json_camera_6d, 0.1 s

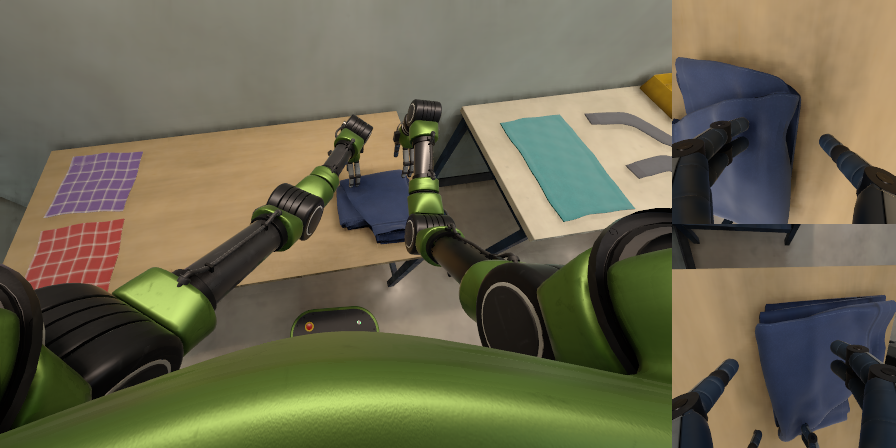R 243 -226 894, 4 61 79, 17 78 -61, 100, tips 0 -59 145, 12 58 147, -12 59 146. L 59 -186 929, 4 63 78, -17 -76 62, 76, tips 0 48 145, 12 -46 147, -12 -46 147. Base. Camera 1660, 0 -42 -91
{"right": {"position": [0.243, -0.226, 0.894], "rotation": [0.984, -0.160, 0.073, 0.171, 0.777, -0.606], "gripper": 0.100, "thumb": [0.000, -0.059, 0.145], "index": [0.012, 0.058, 0.147], "middle": [-0.012, 0.059, 0.146]}, "left": {"position": [0.059, -0.186, 0.929], "rotation": [-0.985, 0.159, -0.074, -0.170, -0.762, 0.624], "gripper": 0.076, "thumb": [0.000, 0.048, 0.145], "index": [0.012, -0.046, 0.147], "middle": [-0.012, -0.046, 0.147]}, "base": [0.000, 0.000, 0.000]}

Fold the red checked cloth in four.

{"right": {"position": [0.242, -0.225, 0.894], "rotation": [0.984, -0.160, 0.073, 0.171, 0.777, -0.606], "gripper": 0.100, "thumb": [0.000, -0.059, 0.145], "index": [0.012, 0.058, 0.146], "middle": [-0.012, 0.059, 0.146]}, "left": {"position": [0.058, -0.195, 0.917], "rotation": [-0.985, 0.159, -0.074, -0.170, -0.763, 0.623], "gripper": 0.076, "thumb": [0.000, 0.047, 0.145], "index": [0.012, -0.046, 0.147], "middle": [-0.012, -0.046, 0.147]}, "base": [0.000, 0.000, 0.000]}
